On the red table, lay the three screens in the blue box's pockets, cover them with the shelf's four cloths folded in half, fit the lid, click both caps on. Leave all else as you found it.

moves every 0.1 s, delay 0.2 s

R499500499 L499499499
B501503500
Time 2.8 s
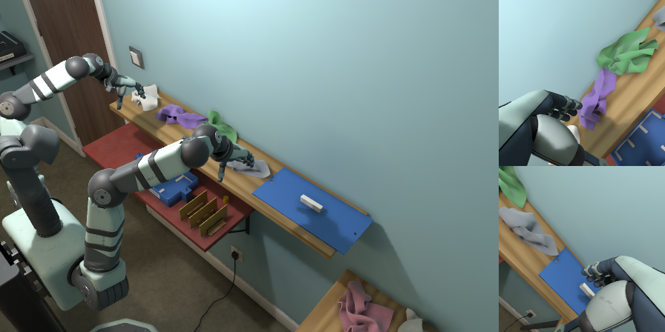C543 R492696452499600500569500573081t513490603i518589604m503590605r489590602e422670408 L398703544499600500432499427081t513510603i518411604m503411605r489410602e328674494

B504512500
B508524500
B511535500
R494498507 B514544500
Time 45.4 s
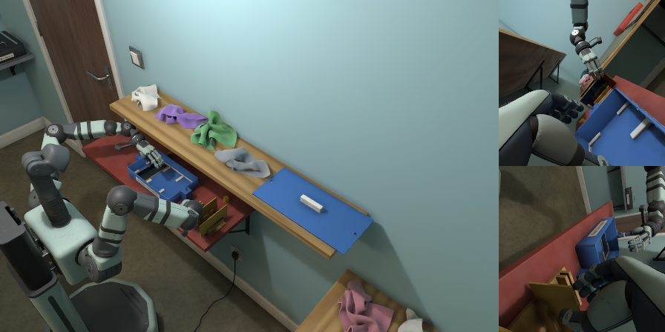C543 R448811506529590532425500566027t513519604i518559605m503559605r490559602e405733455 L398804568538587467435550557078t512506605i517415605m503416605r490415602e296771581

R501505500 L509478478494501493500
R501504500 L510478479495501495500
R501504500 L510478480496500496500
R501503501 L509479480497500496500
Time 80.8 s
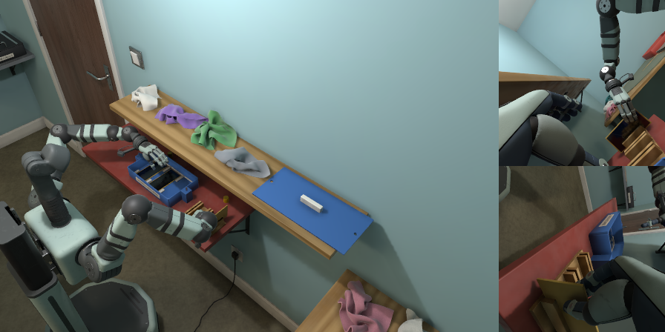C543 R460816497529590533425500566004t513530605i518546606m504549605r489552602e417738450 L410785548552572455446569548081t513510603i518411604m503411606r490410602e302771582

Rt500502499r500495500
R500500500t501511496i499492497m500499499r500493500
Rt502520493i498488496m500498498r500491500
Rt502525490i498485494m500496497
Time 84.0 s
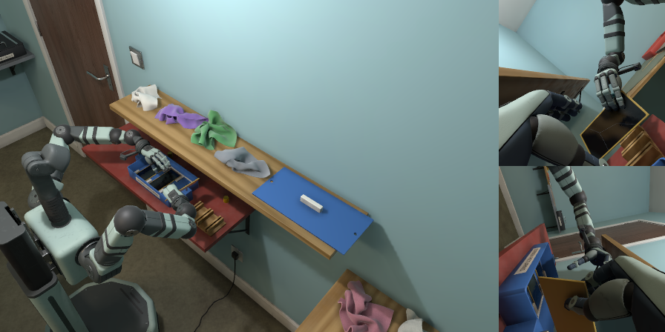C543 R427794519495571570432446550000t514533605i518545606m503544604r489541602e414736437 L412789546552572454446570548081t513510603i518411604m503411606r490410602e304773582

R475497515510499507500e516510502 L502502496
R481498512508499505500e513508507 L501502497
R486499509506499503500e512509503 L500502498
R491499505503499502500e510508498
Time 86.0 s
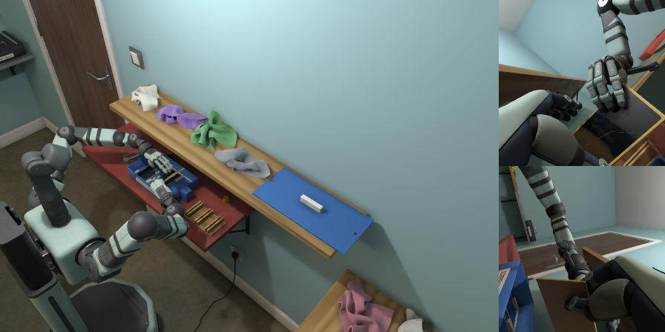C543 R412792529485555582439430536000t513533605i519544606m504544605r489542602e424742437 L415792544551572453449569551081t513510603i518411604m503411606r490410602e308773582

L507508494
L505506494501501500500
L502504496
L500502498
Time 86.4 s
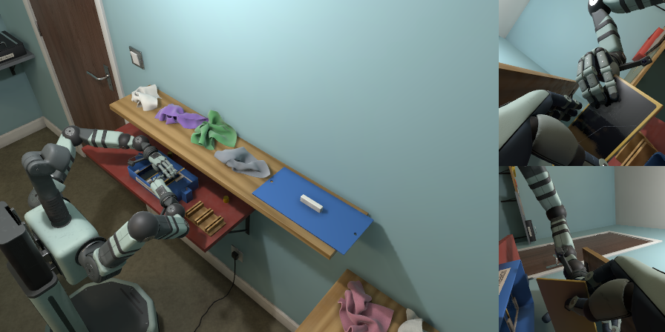C543 R412793529484555582439430536000t513533605i519544606m504544605r489542602e424742437 L419795541550573454452568555081t513510603i518411604m503411606r490410602e313774582

hold
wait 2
Rt500522490m500499499r501494497 L500499500t500497501i500506501m500503500r500504500
L500499500501499499500t500494501i500510501m500506499r500507500
Lt500491501m500509500r500510500
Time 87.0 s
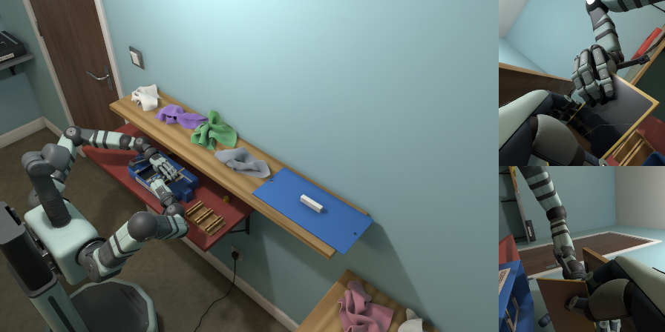C543 R412793529484555582439430536000t513533605i519544606m504544605r489542602e424742437 L419796540550573454452568555081t513510603i518411604m503411606r490410602e315774582

Lt500494500i500505500m500511500r500510500
Lt500495500i500505500m500505500r500504500
Lt500501500i500501500m500504500r500504500
Lt500493501i500504501m500499500r500504500
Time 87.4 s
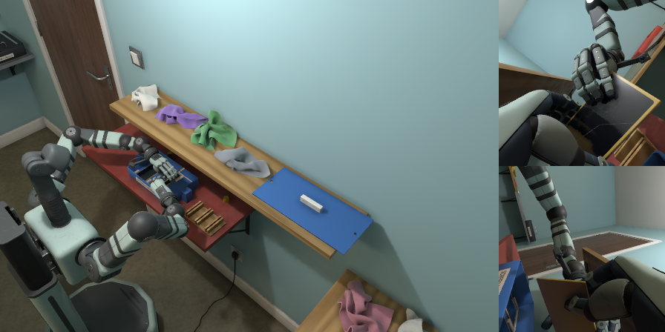C543 R412793529484555582439430536000t513533605i519544606m504545605r489542602e424742437 L420796541551573455452568555070t513503604i517420605m503420605r490420603e314774582

Lt500485501i500507501m500501500
Lt500479501i500510501m500503500r500501500
Lt500481501r500502500
Lt500481500i500512500m500504500
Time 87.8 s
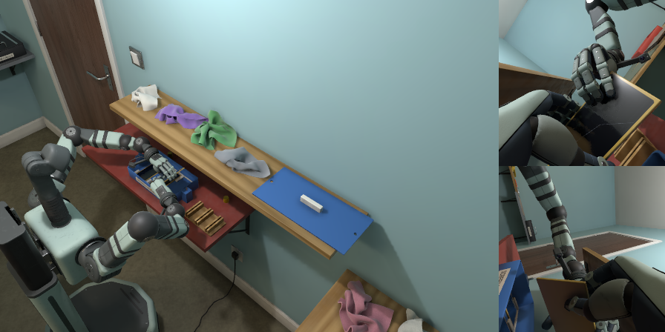C543 R412793529484555582439430536000t513533605i519544606m504545605r489542602e424742437 L420796541551573455452568555067t513501605i517422605m503423605r490423602e314774582

hold
Lt501482500m500503500
R499500499
hold
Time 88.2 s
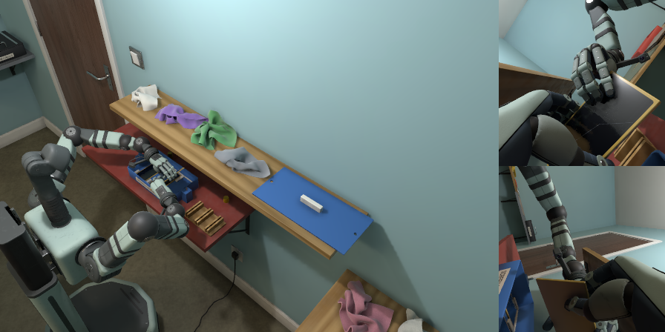C543 R412792529484555582439430536000t513533605i519544606m504545605r489542602e424742437 L420796541551573455452568555064t513499605i518422605m503424605r490422602e315774582

Ri497483492m500499500r502493497
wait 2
Rt500512496i499491497m500499500r501496498
Rt501500500i501499500m500500499r499500500
Rt500499500i501500500m500501500r500501500
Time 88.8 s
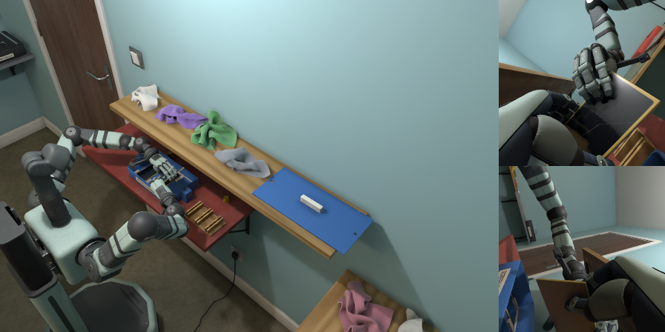C543 R412793529484555582439430536000t513533605i517544606m504545605r489542602e424742437 L420796541551573455452568555063t513499605i518422605m503425605r490422602e315774582

Ri501501500
Rt500500499i501503500m500502500r500501499
Rt500500499i501502500m500502500r500501499
Rt500496499i501508500m500505500r500505500
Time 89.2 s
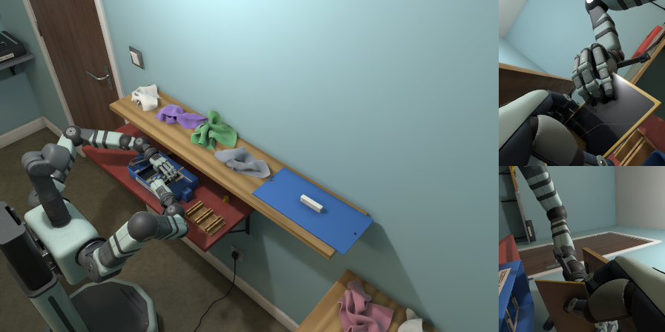C543 R412793529485555582439430536002t513530605i518545606m504546605r489544603e424742437 L420796541551573455452568555063t513499605i518422605m503425605r490423602e315774582

Rt500493499i501514499m500508500r501508500
Rt500490499i499511497m500511500r500512500
Rt500492500i499510499m500510501r501509500
Ri499505500m500505500r500508500
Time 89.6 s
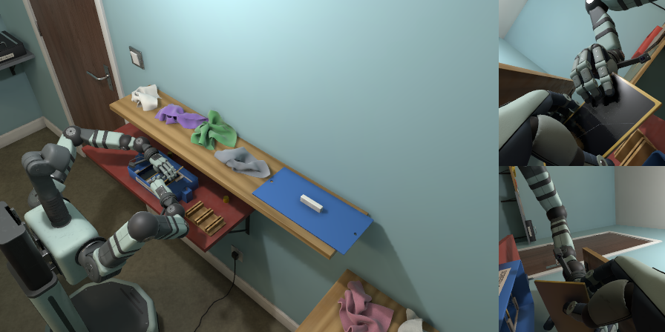C543 R412793529485555582439430536011t513527604i519550606m504550605r489548602e424742437 L420796541551573455452568555063t513499605i518422605m503426605r490423602e314774582

Ri500502501m500501500
hold
hold
Rt500501500
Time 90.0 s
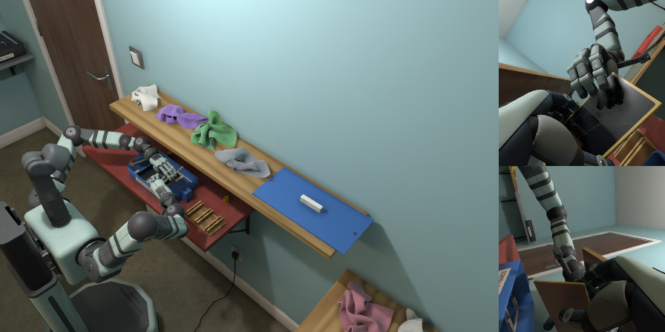C543 R412793529485555582439430536027t513519604i518559605m504559605r489559602e424742437 L420796541551573455452568555063t513499605i518422605m503426605r490423602e314774582

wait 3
Re505505494
Re512512482
Re516518476
Re517521475
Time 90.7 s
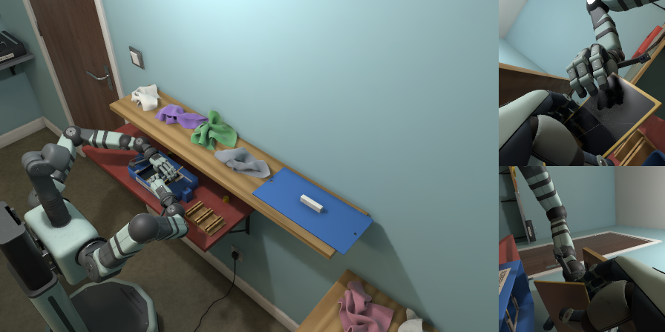C543 R412793529484555582439430536026t513520604i518559605m504559605r489560602e424743436 L420796541551573455452568555063t513499605i518422605m503426605r490423602e314774582

R499500499e517524476
Re517525479
Re516526482
R498499500e515527484
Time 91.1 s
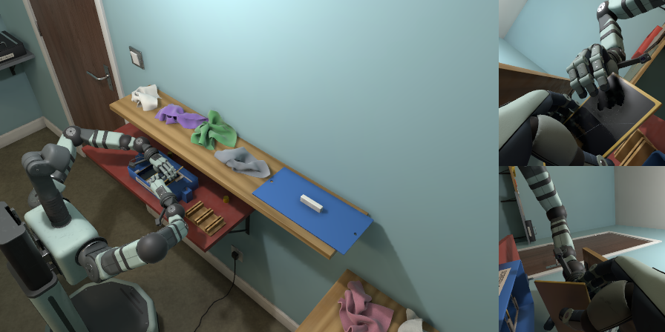C543 R412793529485555582439429536026t513520604i518559605m504559605r489560602e431752424 L420796541551573455452568555063t513499605i518422605m503426605r490423602e314774582

Re513528487
Re512527489
Re511526492
Re510525494
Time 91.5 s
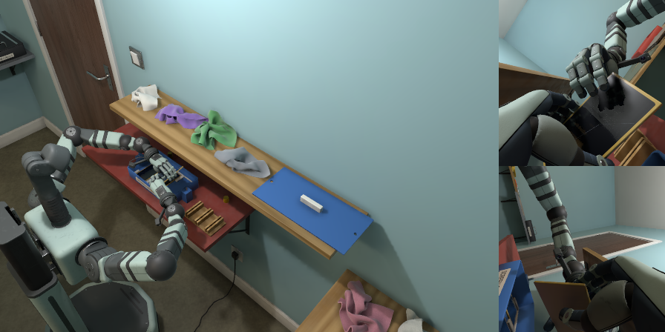C543 R412793529485555582439430536026t513520604i518559605m504559605r489560602e438763417 L420796541551573455452568555063t513499605i518422605m503426605r490423602e314774582

Re509524496
Re508522498
R498500500500499500500e507519499
Re506518500
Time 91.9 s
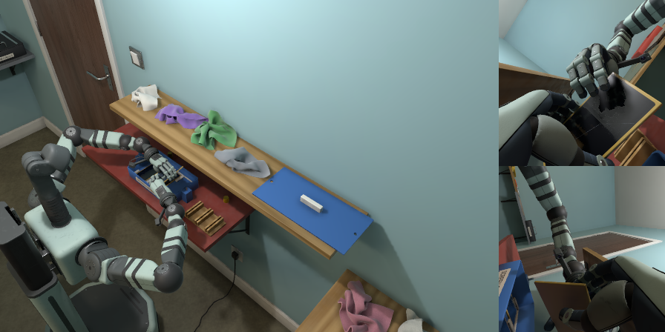C543 R412793529485555582439430536026t513520604i518559605m504559605r489560602e442774413 L420796541551573455452568555063t513499605i518422605m503426605r490423602e314774582

Re505516500
Re505516500
Re505517501
R499499499 Lt502483500i499512501m500501500r500503500
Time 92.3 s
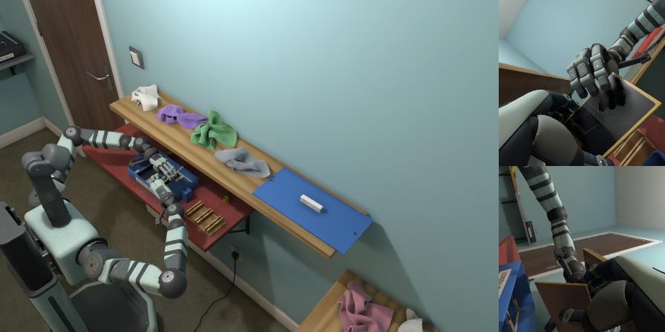C543 R412793529484555582439430535026t513520604i518559605m504559605r489560602e444782412 L420796541551573455452568555063t513499605i518422605m503426605r490423602e314774582

R499498498
R499496497500500500500
R500495494
R501493489
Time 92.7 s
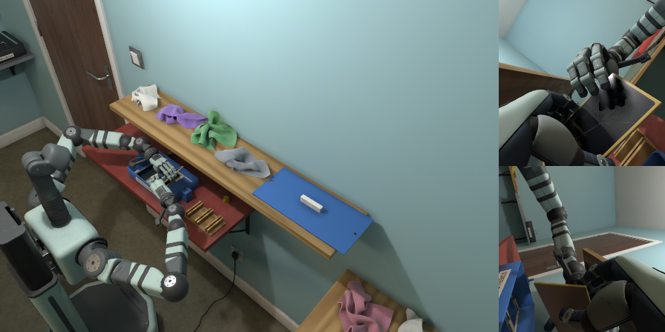C543 R412792529484555582439430536026t513520604i518559605m504559605r489560602e445787412 L420796541551573455452568555063t514499605i517421605m503426605r490423602e315774582

R501490485
R502487482500501500500 L499500500500500501500
R503488481498502501500 L499500501
R504490482497503502500 L499501502501499501500
